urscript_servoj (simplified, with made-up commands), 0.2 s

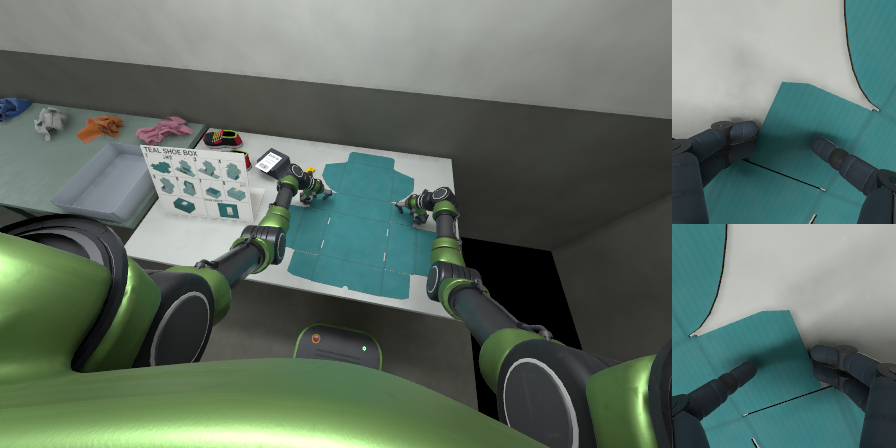R joints 6 29 52 44 -67 90, 688 -212 788, 15 1 -99, -37 -93 -6, 54, tips 0 -36 132, 12 34 134, -12 36 134. L joints 6 32 48 45 -67 85, 701 215 789, 17 -1 -98, 31 -95 6, 53, tips 0 35 133, 12 -34 134, -12 -37 134. Torso joints 659. Base. Camera 99 13 1648, 49 9 -87, 18 -98 0
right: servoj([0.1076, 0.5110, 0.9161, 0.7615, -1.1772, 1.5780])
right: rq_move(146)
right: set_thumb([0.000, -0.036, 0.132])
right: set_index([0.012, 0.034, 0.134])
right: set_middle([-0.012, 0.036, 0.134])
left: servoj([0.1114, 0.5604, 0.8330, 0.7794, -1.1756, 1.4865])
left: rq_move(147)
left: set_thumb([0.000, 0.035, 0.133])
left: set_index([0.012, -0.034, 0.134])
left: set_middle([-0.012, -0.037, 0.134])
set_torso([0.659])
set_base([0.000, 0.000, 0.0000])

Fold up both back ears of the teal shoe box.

right: servoj([0.1093, 0.5655, 0.8165, 0.7889, -1.1575, 1.5225])
right: rq_move(176)
right: set_middle([-0.012, 0.024, 0.133])
left: servoj([0.1069, 0.5501, 0.8461, 0.7790, -1.1726, 1.5269])
left: rq_move(177)
left: set_index([0.012, -0.033, 0.135])
left: set_middle([-0.012, -0.024, 0.131])
set_base([0.000, 0.000, -0.0001])
